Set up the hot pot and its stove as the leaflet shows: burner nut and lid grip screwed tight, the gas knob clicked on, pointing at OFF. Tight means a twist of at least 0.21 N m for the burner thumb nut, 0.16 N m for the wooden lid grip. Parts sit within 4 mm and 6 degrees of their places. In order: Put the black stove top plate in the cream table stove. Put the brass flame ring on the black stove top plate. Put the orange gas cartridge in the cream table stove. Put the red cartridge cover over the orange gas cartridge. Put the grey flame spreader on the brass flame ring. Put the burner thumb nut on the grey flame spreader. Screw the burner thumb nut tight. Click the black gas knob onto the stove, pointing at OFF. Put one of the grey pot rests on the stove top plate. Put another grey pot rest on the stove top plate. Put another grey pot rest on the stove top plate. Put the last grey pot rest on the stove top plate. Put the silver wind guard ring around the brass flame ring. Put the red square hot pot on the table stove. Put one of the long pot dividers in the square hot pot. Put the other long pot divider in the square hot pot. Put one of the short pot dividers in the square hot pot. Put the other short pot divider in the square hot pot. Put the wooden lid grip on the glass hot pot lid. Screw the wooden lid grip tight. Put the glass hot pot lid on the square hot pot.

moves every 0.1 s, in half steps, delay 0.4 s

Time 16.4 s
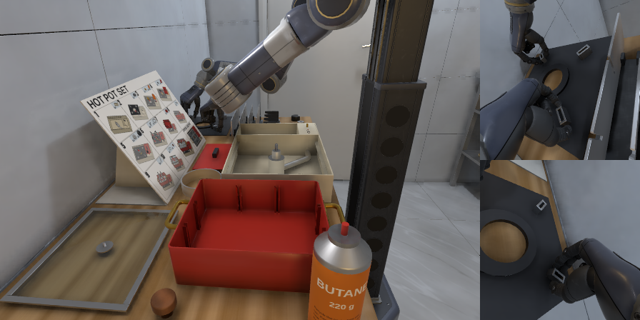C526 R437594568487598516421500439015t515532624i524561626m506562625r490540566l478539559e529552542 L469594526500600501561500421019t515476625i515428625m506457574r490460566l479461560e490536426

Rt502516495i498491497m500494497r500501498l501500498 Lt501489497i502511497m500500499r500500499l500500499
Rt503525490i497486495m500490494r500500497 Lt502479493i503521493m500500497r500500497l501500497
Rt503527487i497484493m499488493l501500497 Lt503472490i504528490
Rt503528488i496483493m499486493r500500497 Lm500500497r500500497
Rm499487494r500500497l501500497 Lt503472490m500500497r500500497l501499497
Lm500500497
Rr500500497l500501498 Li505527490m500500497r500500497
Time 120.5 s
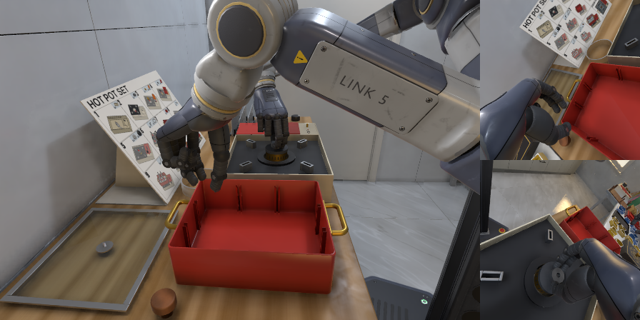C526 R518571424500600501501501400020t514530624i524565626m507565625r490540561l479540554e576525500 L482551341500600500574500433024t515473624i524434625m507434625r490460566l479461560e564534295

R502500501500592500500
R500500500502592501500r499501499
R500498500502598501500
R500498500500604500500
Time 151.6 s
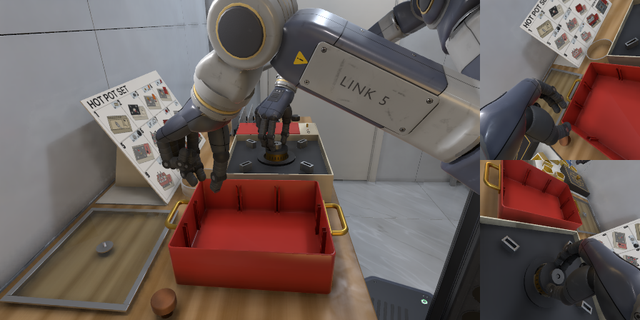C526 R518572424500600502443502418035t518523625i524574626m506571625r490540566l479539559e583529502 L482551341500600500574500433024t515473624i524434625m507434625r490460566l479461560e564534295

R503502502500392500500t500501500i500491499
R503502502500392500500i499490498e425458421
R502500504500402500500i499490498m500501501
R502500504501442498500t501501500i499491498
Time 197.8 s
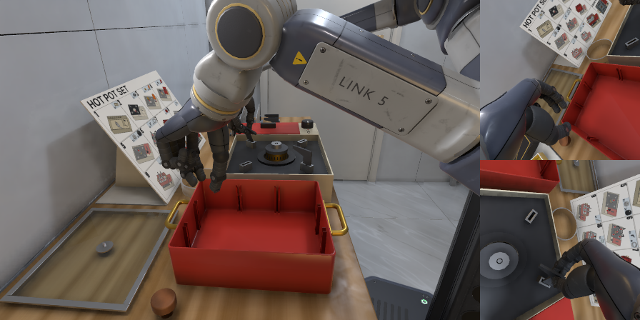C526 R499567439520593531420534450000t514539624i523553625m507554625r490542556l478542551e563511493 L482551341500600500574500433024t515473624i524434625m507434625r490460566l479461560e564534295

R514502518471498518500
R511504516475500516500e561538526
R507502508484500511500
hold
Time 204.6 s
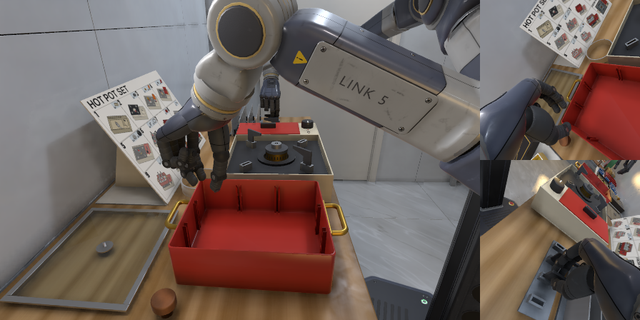C526 R528584524500600500488500401004t515537624i523555626m506555626r490541566l479539559e592520514 L482551342500600500574500433024t515473624i524434625m507434625r490460566l479461560e564534295

Rt502517493i498494496m499494495
Ri498493497m499493496l501500497
Rt502516494i498492497m499492496r500500497
Rl501501498
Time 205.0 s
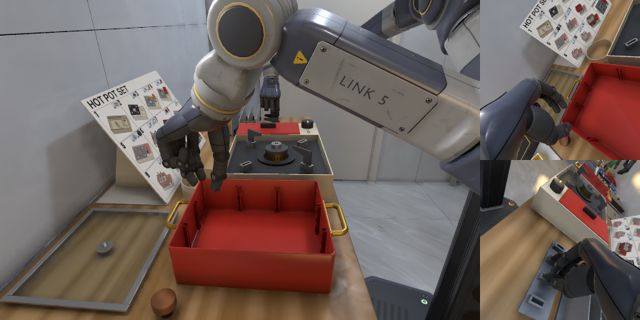C526 R528584524500600500488500401001t515538624i524554625m507554625r490541565l478539558e592520514 L482551342500600500574500433024t515473624i524434625m507434625r490460566l479461560e564534295

Rr500500497l501500498
Rr500500497l500500498
hold
R503496500r499500497l500500498
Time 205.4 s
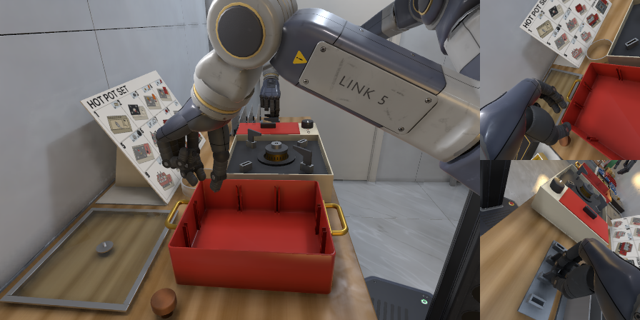C526 R528584524500600500488500401000t515539624i523554625m506554625r490540562l479540556e592520514 L482551342500600500574500433024t515473624i524434625m507434625r490460566l479461560e564534295

R503476500
R501452498e510478513
R502428494r500501498l500501498e517470518
R506414482503496500500e517470520
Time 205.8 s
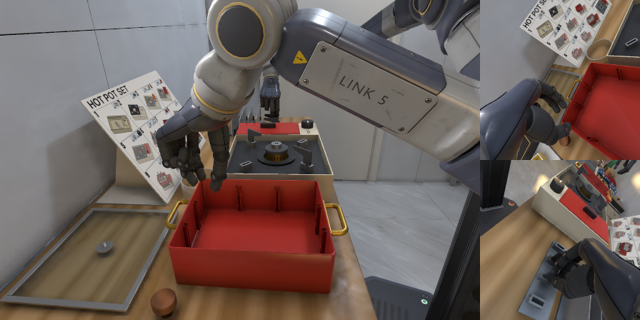C526 R528584524500600500488500401000t515539624i523554625m506554625r490540559l479540554e592520514 L482551342500600500574500433024t515473624i524434625m507434625r490460566l479461560e564534295

R509424452507486498500
R513448420508480496500
R515470401511476496500i498491496r500502499l500501500
R515484394514472495500e498502499
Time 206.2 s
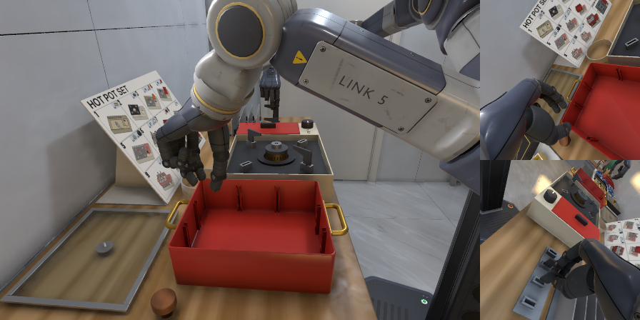C526 R528569522500600501489501401000t515539624i523554625m506554625r490541557l478540552e596514518 L482551342500600500574500433024t515473624i524434625m507434625r490460566l479461560e564534295

R515490391514472495500e487494498
R513490392512472497500
R515488394514472498500
R518488393514474498500
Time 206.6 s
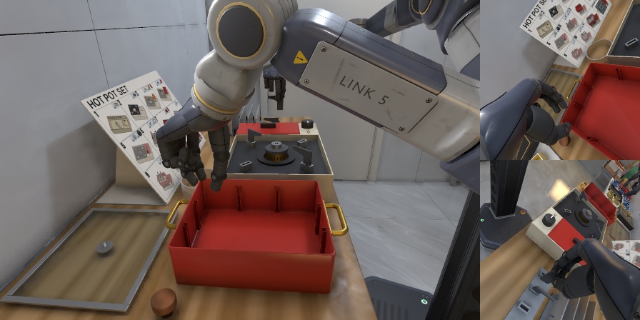C526 R532561499502599512511512401000t515539624i523554625m506554625r490543556l478542551e599514519 L482551342500600500574500433024t515473624i524434625m507434625r490460566l479461560e564534295

R518490393514474498500e452492481
R518490393513472500500e445488476
R516490392513472502500e437486468
R518490393513472502500e430488457
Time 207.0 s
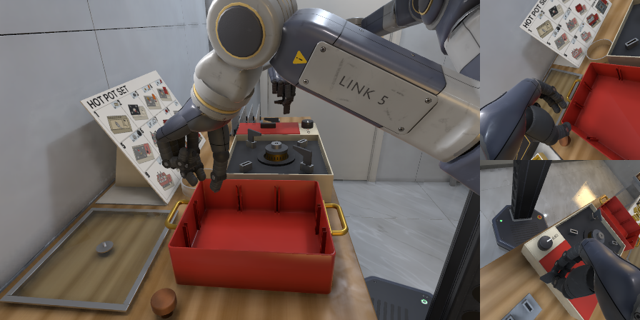C526 R534559478501597523529522407000t515539624i523554625m506554625r490543556l478542551e593514516 L482551342500600500574500433024t515473624i524434625m507434625r490460566l479461560e564534295

R518490393513472502500e426486449
R517492398513474502500e426484442
R515512416510478503500e442494447
R513532440508484503500
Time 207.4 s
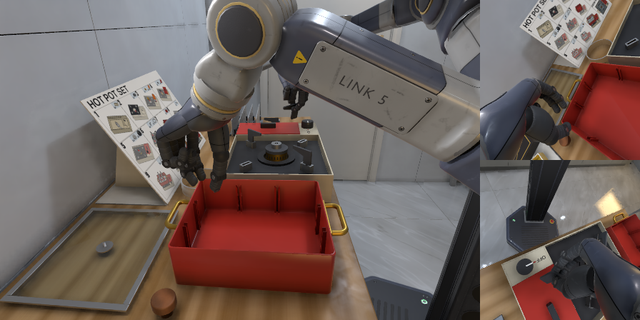C526 R538557452493594534550533420000t515539624i523554625m506554625r490543556l478542551e579511509 L482551341500600500574500433024t515473624i524434625m507434625r490460566l479461560e564534295

R508536469503492502500
R504532491
R503518502
R503504502
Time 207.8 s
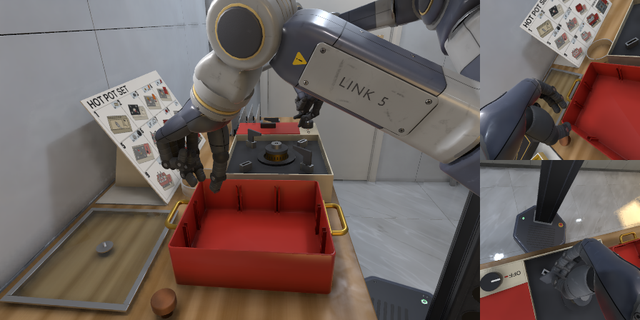C526 R540560436486591540560540431000t515539624i523554625m506554625r490543556l478542551e566509497 L482551341500600500574500433024t515473624i524434625m507434625r490460566l479461560e564534295

hold
hold
R503502500497498498500t501515495
R503504502495498494500
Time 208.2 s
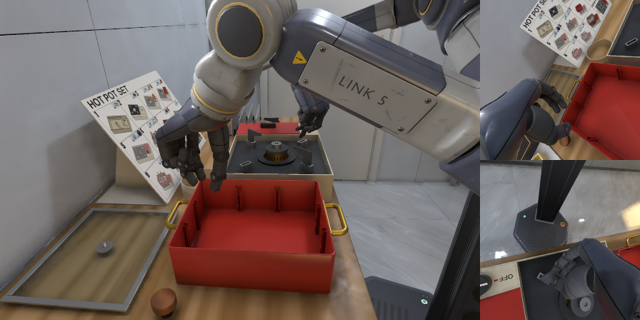C526 R540564435485590540560540431000t515539624i523554625m506554625r490543556l478542551e566512496 L482551342500600500574500433024t515473624i524434625m507434625r490460566l479461560e563534295

R503506502
R502506501
R503506500
R503504500
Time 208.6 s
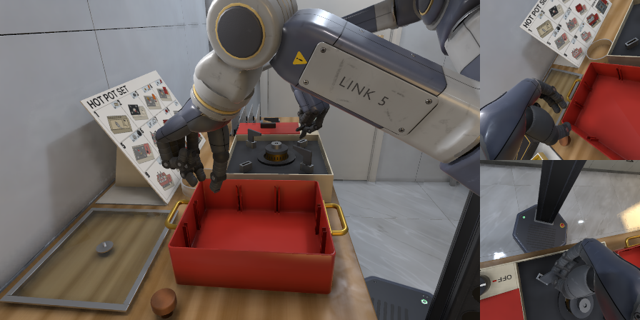C526 R540565434488592538562537431000t515539624i523554625m506554625r490543556l478542551e566512496 L482551341500600500574500433024t515473624i524434625m507434625r490460566l479461560e564534295

R502502497
R499500494497500500500
R498498503485502496500
R496496515472502491500
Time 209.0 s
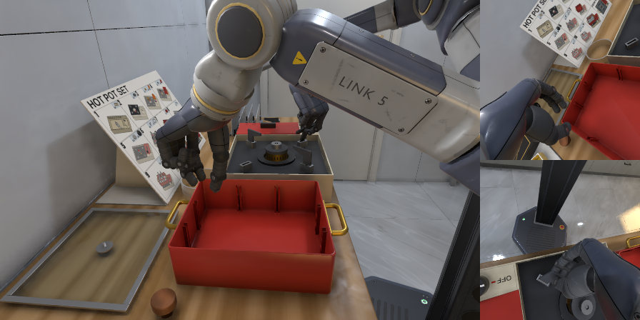C526 R540566434488592538562537431000t515539624i523554625m506554625r490543556l478542551e566513496 L482551341500600500574500433024t515473624i524434625m507434625r490460566l479461560e564534295

R494498521468502489500
R494500521467502488500
R496504519467502488500e532524517
R497506518472502491500
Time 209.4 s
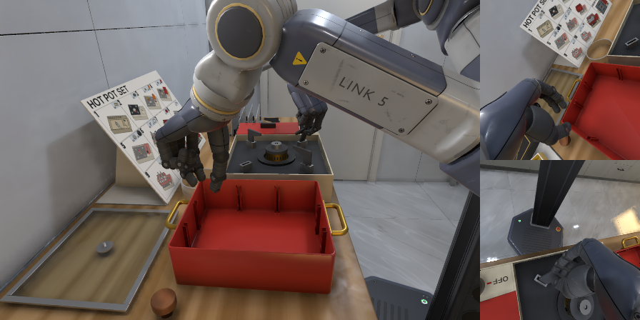C526 R539566435491596527563527427000t515539624i523554625m506554625r490543556l478542551e569516499 L482551341500600500574500433024t515473624i524434625m507434625r490460566l479461560e564534295

R500504510484502495500
hold
hold
R503506502498498499500
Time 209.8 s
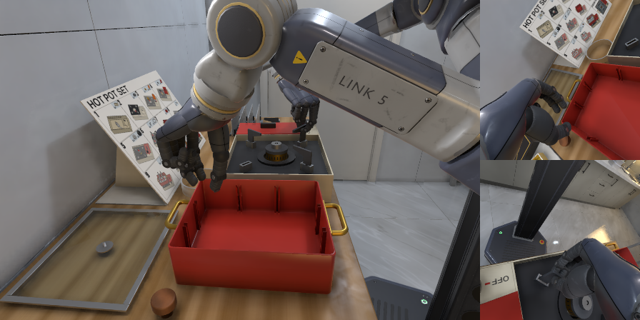C526 R538567438500600502562501422000t515539624i523554625m506554625r490543556l478542551e577522502 L482551341500600500574500433024t515473624i524434625m507434625r490460566l479461560e564534295

R501512506494498498500
R501512506494500498500t501515494i499492497
R502508504496500499500t501512496i499494498m500494497
R503504502t500504499i500498499m500498499
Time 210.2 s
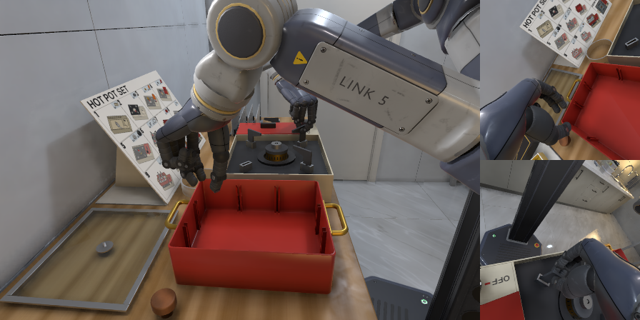C526 R538568438501600501563500422000t515539624i523554625m506554625r490543556l478542551e577523502 L482551341500600500574500433024t515473624i524434625m507434625r490460566l479461560e564534295

Rt500499500i499501500m500501500
Rt500498500i500502500m500502500
Rt500497500i500503500m500503500
Rt500496500i500504500m500504500
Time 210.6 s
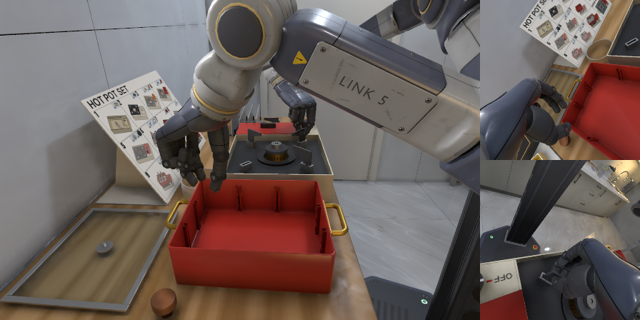C526 R538570439502600497563496422001t515539624i523554625m506554625r490543556l478542551e579525502 L482551341500600500574500433024t515473624i524434625m507434625r490460566l479461560e564534295

Rt500494500i500505500m500506500r500498504l501498502
Rt500496500i500505500r500499504l501497503
Rr500498507l500498505
Rl500499504
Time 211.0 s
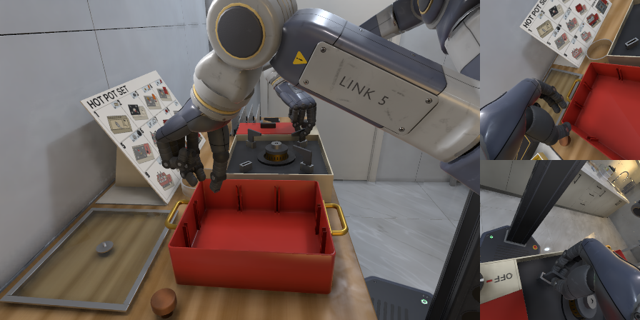C526 R538570439502600497563496422007t514535624i523557625m506558625r490543556l478542551e579525502 L482551341500600500574500433024t515473624i524434625m507434625r490460566l479461560e564534295

R503496500t501500500r500500504
R502478501r500500502l501500502
R502458507500502500500m500499500r500500503l501500503
R499458534500512500500t500505499i500498500m500497499r500500502l500500502
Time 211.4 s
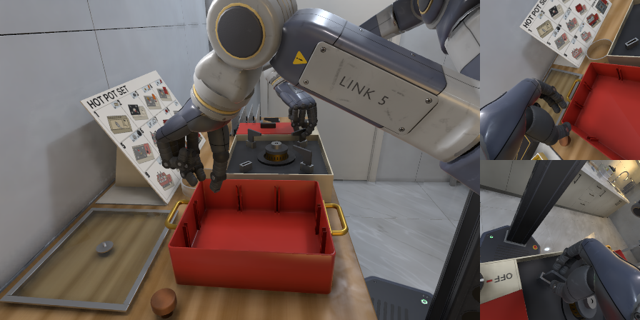C526 R538570439502600497563496422016t514532624i523562625m506562625r490540562l478539556e579525502 L482551341500600500574500433024t515473624i524434625m507434625r490460566l479461560e564534295

R492468567500522500500t500499500i501500500m500499500r500500502l500500502e531480536
R491486588500526500500t500505499i500498499m500497499r499500500l500501500
R487502600502530501500t500498501i501500500m500501500l500500501
R487510603502532501500
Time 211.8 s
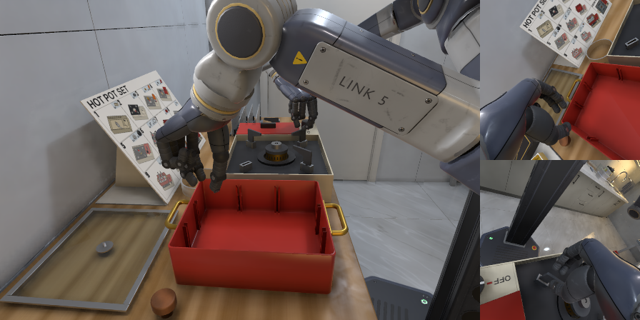C526 R537563444502600497558496419013t515533624i523562625m506561625r490541566l479539559e580522505 L482551341500600500574500433024t515473624i524434625m507434625r490460566l479461560e564534295

R487510603502532501500t500498501i500501501e546496525
R487508603502532501500r501500500e534490521
R486508602503532500500e530490517
R486510602503532500500e523492512
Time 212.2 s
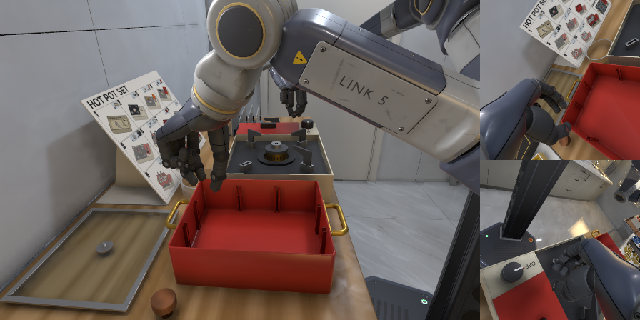C526 R534563463501600497540497408013t515533624i524561625m506561625r489541566l478539560e590521512 L482551342500600500574500433024t515473624i524434625m507434625r490460566l479461560e564534295

R486510605503532502500e517490510
R487508603503532502500e511488508
R487510598503530500500e499488504
R489524582503526500500e494494501
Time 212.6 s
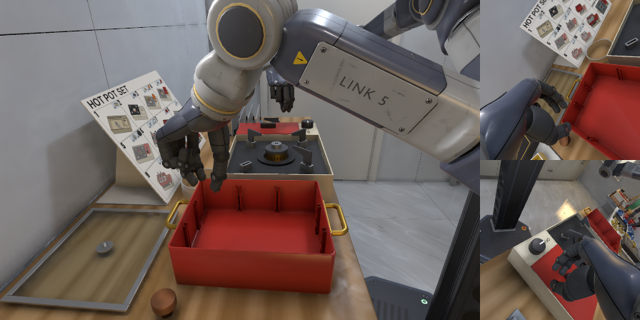C526 R531565486501600498516498401014t515532625i524562626m506561625r490541566l478539560e598520516 L482551341500600500574500433024t515473624i524434625m507434625r490460566l479461560e564534295

R492538561502520501500
R498538533502510501500
R501530508
R501516498
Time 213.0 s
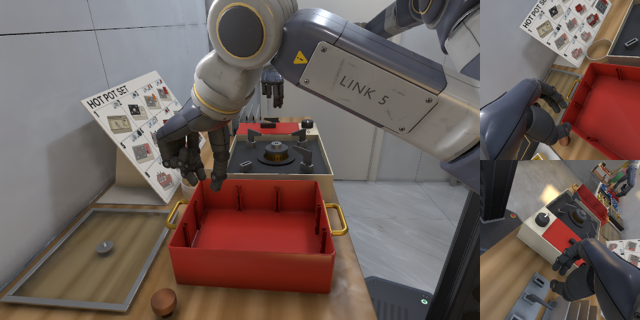C526 R527569508500600499493499400014t515532625i524562626m506561625r490541566l478539560e599518517 L482551342500600500574500433024t515473624i524434625m507434625r490460566l479461560e564534295

hold
R501500498
hold
R503502500
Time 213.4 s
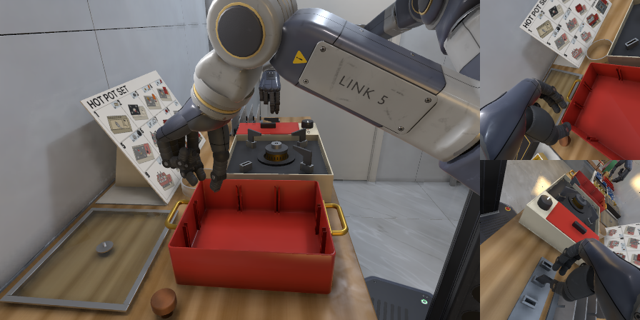C526 R527575512500600500489500401014t515532625i524562626m506561625r490541566l478539560e598520516 L482551342500600500574500433024t515473624i524434625m507434625r490460566l479461560e564534295

R503518500
R503536500
R503538500
R503532500
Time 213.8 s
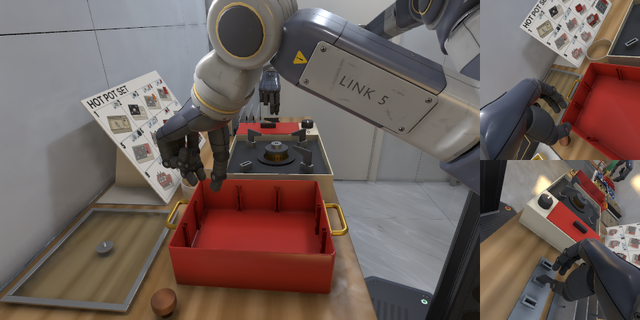C526 R527576512500600500489500401014t515532625i524562626m506561625r490541566l478539560e598520516 L482551342500600500574500433024t515473624i524434625m507434625r490460566l479461560e564534295

R500518500
R501504498
hold
Rt500505500i500495500m500496501
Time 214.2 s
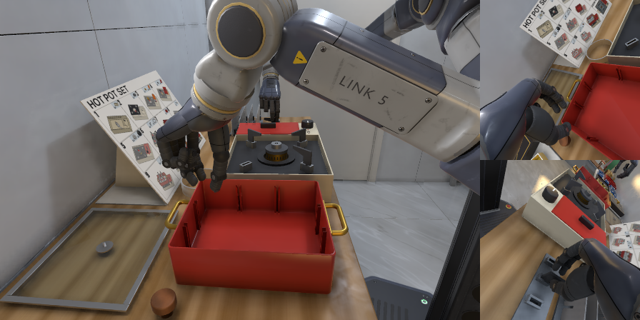C526 R527584512500600500489500401014t515532625i524562626m506561625r490541566l478539560e597523514 L482551342500600500574500433024t515473624i524434625m507434625r490460566l479461560e564534295

Rt500506500i500494500m500496500
Rt500506500i500494500m500495500
Rt500505500i500493500m500494500
Rt500505500i500494500m500495500
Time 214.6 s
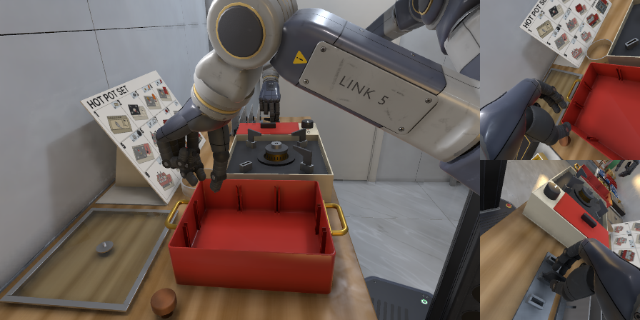C526 R527584512500600500489500401011t515534625i524560626m506560626r490541566l478539560e597523514 L482551342500600500574500433024t515473624i524434625m507434625r490460566l479461560e564534295

Rt500502499i500497499m500499499
Rt501509497i499496498m500498498l501500499
Rt502515494i498494497m499495497r500500497l501500497
Rt502519492i498491496m499492496
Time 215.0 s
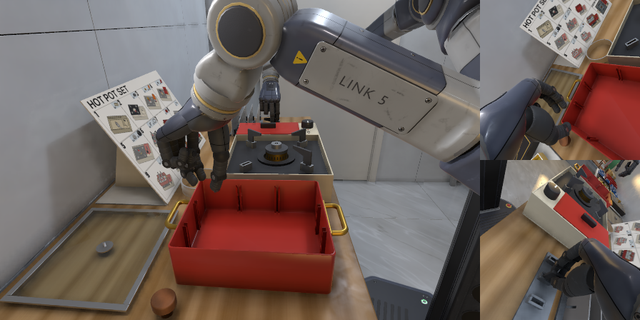C526 R527584512500600500489500401002t515537626i524554627m507555626r490541566l478539560e597523514 L482551342500600500574500433024t515473624i524434625m507434625r490460566l479461560e564534295

Rt502518493
Ri498490496m500491496r499500497l501500497
Ri497490496
Rr500500497
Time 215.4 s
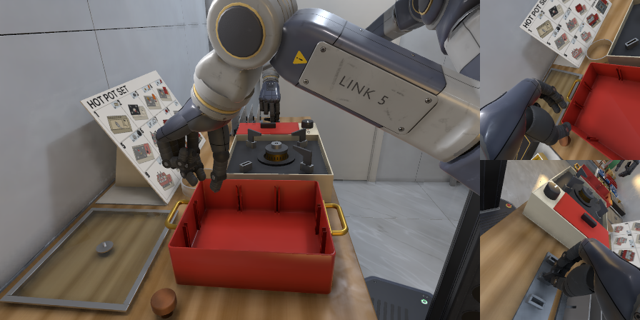C526 R527584512500600500489500401000t515540624i524554626m506555625r491541563l479539557e597523514 L482551342500600500574500433024t515473624i524434625m507434625r490460566l479461560e564534295

R503496500m499492496r500501497l500500498
R503480500
R502458501e504478511
R500432500r500501498l500501498e504468515
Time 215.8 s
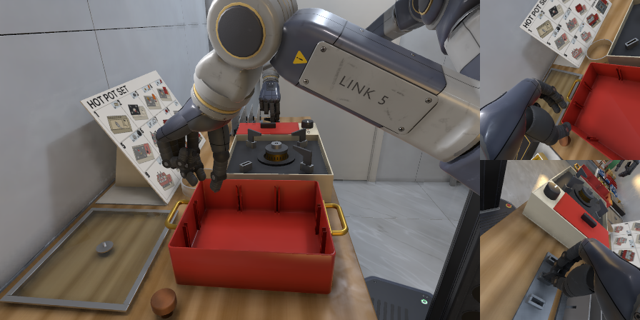C526 R527584512500600500489500401000t515540624i524554626m507555625r490540560l479539555e597523514 L482551342500600500574500433024t515473624i524434625m507434625r490460566l479461560e564534295

R501410498500502500500e505466516
R501400488501508498500e511468516
R497404478501514498500r499501498l500501499e511466516
R490426463504524498500
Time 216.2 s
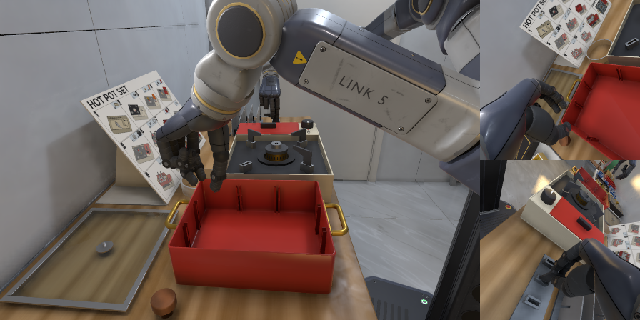C526 R527575512500600500489500401000t515540624i524554626m507555625r490541558l479539553e598519516 L482551342500600500574500433024t515473624i524434625m507434625r490460566l479461560e564534295

R486450449505532496500
R485472446504536495500l500501500
R485486446504536495500
R485494446505536496500
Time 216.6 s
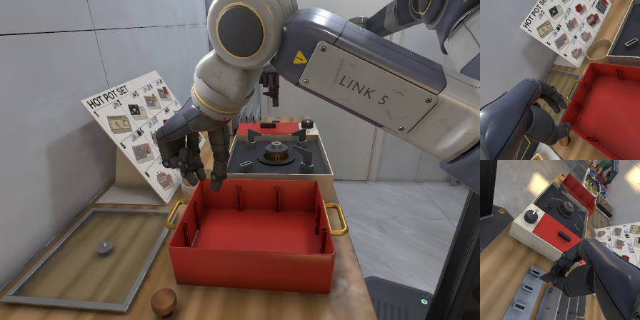C526 R525556508501600502477502403000t515540624i524554626m507555625r490542556l478540551e601513520 L482551342500600500574500433024t515473624i524434625m507434625r490460566l479461560e564534295

R485498446505536496500e502498501
R485498446504536495500e497494500
R486498449504536495500e491496498
R484498448501536496500e487496498
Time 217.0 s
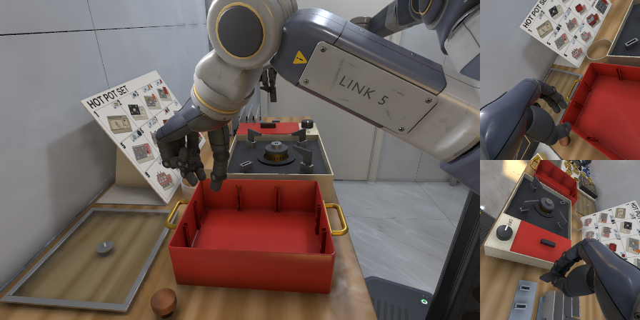C526 R521552494506600506449508414000t515540624i524554626m507555625r489543556l478541551e603514520 L482551342500600500574500433024t515473624i524434625m507434625r490460566l479461560e564534295

R485498446501534496500e480490497
R485500446502534494500
R484500448502536494500
R484498448502536494500
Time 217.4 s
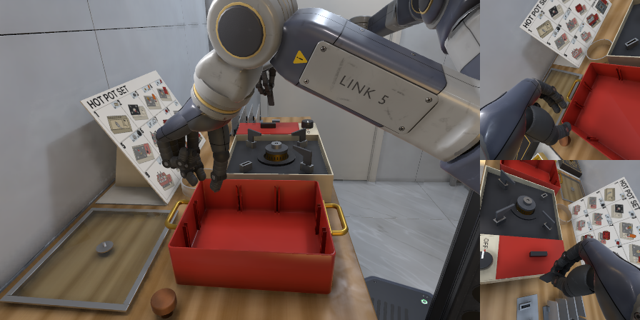C526 R518552484511599505430512430000t515540624i524554626m507555625r489543556l478541551e602512520 L482551342500600500574500433024t515473624i524434625m507434625r490460566l479461560e564534295

R486498449502536494500
R486498449502536494500
R487498448499536494500e459484484
R486500449499536494500e456480482
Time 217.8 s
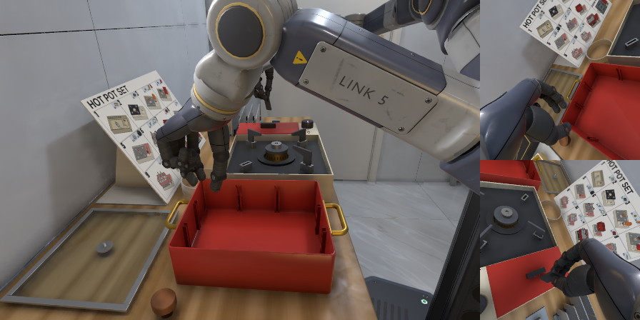C526 R514552471518598503413518454000t515540624i524554626m507555625r489543556l478541551e595510518 L482551341500600500574500433024t515473624i524434625m507434625r490460566l479461560e564534295

R486500449499536494500
R486498449498536493500
R486498449498536493500
R486498449499536494500
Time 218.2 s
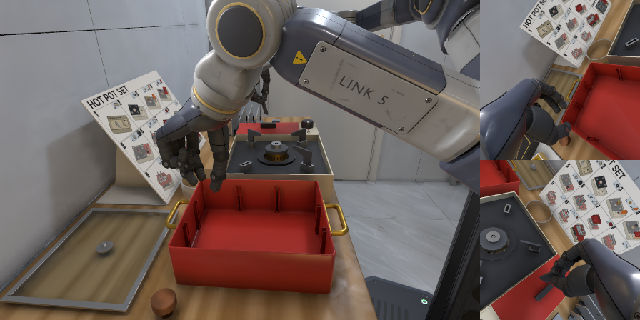C526 R510552459523597498405522479000t515540624i524554626m507555625r489543556l478541551e586506515 L482551341500600500574500433024t515473624i524434625m507434625r490460566l479461560e564534295

R487498450498536496500
R487498450496534495500
R487500450496534495500e456490459
R487500450496536495500e460490460
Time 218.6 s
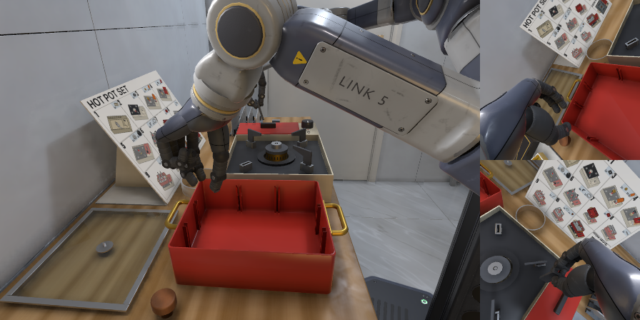C526 R507552448526596491404526503000t515540624i524554626m507555625r489543556l478541551e575504508 L482551341500600500574500433024t515473624i524434625m507434625r490460566l479461560e564534295

R487498450496536495500e461494456
R487498450495536496500e462500451
R487498450495536496500e466502452
R487498450494534495500t503517494e467498450
